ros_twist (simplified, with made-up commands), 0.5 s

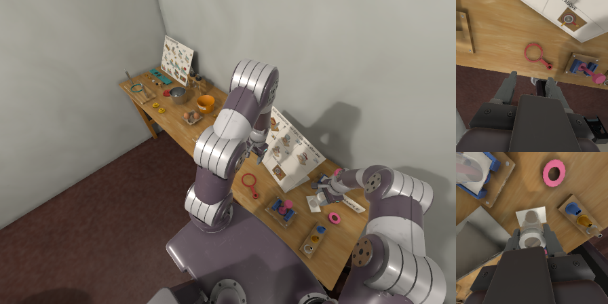R 510 -79 931, 0 0 -100, -65 -76 0, 46. L 389 271 1051, 0 0 -100, -1 -100 0, 62. Base. Camera -5 51 1734, 40 40 -83, 71 -71 0

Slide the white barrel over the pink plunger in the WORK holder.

right_twist: {linear: {x: -0.077, y: 0.057, z: 0.199}, angular: {x: 0.00, y: 0.00, z: 0.65}}
right_gripper: {position: 0.036}
left_twist: {linear: {x: 0.000, y: 0.000, z: 0.000}, angular: {x: 0.00, y: 0.00, z: 0.00}}
left_gripper: {position: 0.062}
cmd_vel: {linear: {x: 0.000, y: 0.000}, angular: {z: 0.000}}
